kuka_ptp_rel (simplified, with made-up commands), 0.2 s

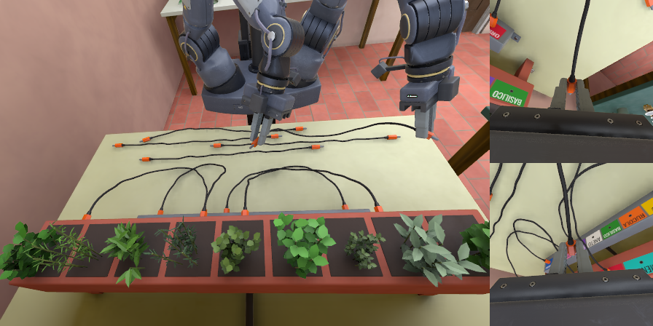R joints -54 43 -21 93 -32 56 94, 479 -10 183, 32 -28 -90, 64 77 -1, 14. L joints -25 20 -39 101 -29 39 46, 504 362 203, 32 27 -91, -64 77 0, 14. Torso joints 503. Base. Camera 868 2 583, -61 -9 -78, -1 99 -10

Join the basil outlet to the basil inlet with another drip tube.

R: PTP_REL {A1 3.65, A2 2.94, A3 2.56, A4 -4.07, A5 -0.63, A6 -2.80, A7 -7.90}
R: GRIP(0.0)
L: PTP_REL {A1 3.33, A2 3.69, A3 5.66, A4 -5.78, A5 4.15, A6 0.78, A7 -8.73}
L: GRIP(0.0)
